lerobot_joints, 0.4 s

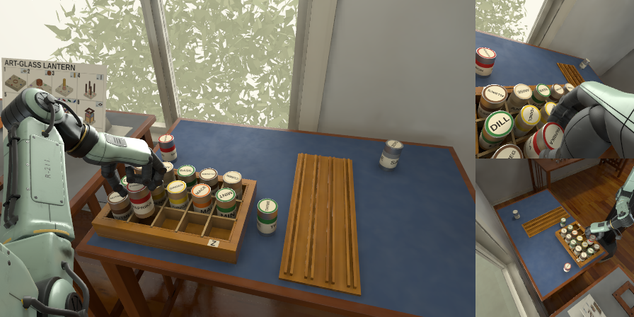R joints -46 3 108 -38 -103 73, 462 223 147, 1 1 -100, 78 -62 0, 42, tips 19 24 149, 31 84 150, 8 85 149, -14 51 68. Torso joints 779. Base. Camera 99 -219 622, 71 35 -61, 43 -90 -3
{"j1.pos": -46.0, "j2.pos": 3.1, "j3.pos": 108.0, "j4.pos": -37.7, "j5.pos": -103.1, "j6.pos": 73.5, "grip.pos": 36, "thumb_x.pos": 19.3, "thumb_y.pos": 24.1, "thumb_z.pos": 148.7, "index_x.pos": 30.7, "index_y.pos": 84.3, "index_z.pos": 150.3, "middle_x.pos": 8.5, "middle_y.pos": 85.4, "middle_z.pos": 149.3, "ring_x.pos": -13.7, "ring_y.pos": 50.7, "ring_z.pos": 67.9, "t1.pos": 779.5, "forward.pos": 0.0, "left.pos": 0.0, "turn_left.pos": 0.0}

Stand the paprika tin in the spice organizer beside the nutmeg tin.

{"j1.pos": -46.1, "j2.pos": 2.4, "j3.pos": 104.8, "j4.pos": -37.2, "j5.pos": -100.0, "j6.pos": 76.0, "grip.pos": 23, "thumb_x.pos": 20.4, "thumb_y.pos": 34.2, "thumb_z.pos": 147.6, "index_x.pos": 29.8, "index_y.pos": 77.3, "index_z.pos": 149.0, "middle_x.pos": 8.4, "middle_y.pos": 81.5, "middle_z.pos": 148.2, "ring_x.pos": -13.7, "ring_y.pos": 50.7, "ring_z.pos": 67.8, "t1.pos": 779.5, "forward.pos": 0.0, "left.pos": 0.0, "turn_left.pos": 0.0}
